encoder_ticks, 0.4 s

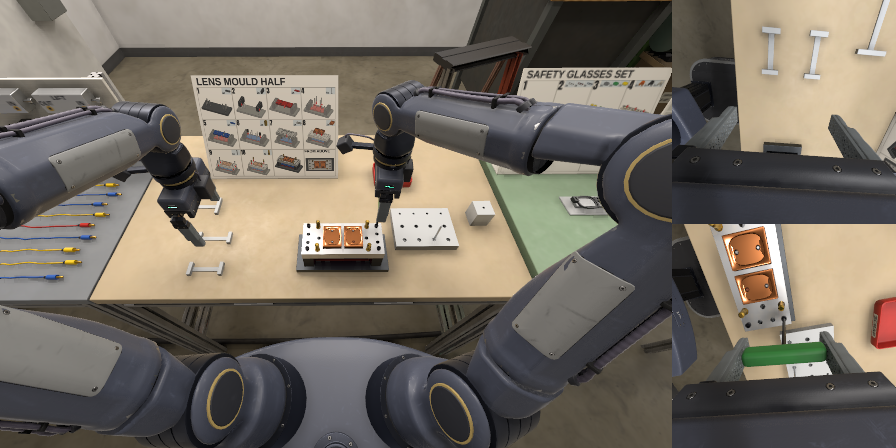R joints -17 23 9 95 -23 72 130, 434 -102 188, 0 0 -100, 100 -9 0, 83. L joints 0 6 -1 106 -21 70 -82, 388 278 187, 0 0 -100, 100 0 0, 110. Torso joints 513. Base. Head 0 55. Camera 45 1 656, 57 0 -82, 0 -100 0
1855,2314,2153,3134,1785,2866,3527,83,2044,2118,2042,3249,1805,2839,1111,110,513,0,0,2048,2048,2674

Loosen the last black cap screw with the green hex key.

1813,2314,2096,3136,1806,2856,3799,70,2044,2118,2042,3249,1805,2839,1111,110,513,0,0,2048,2048,2674
